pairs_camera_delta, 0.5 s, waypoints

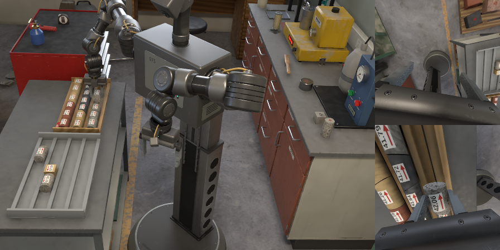R -490 -162 2185, -5 80 60, 100 2 6, 47. L -88 105 1313, -5 79 61, -92 -28 28, 110. Base. Camera 2128, 5 -79 -61

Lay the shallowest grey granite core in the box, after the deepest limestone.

R: position x=-4 y=+34 z=+24 rotation rx=+0.3 ry=+0.0 rz=+0.4 grip=-18 | L: position x=+0 y=+0 z=+0 | base forward=+0 left=+0 turn_left=+0.0
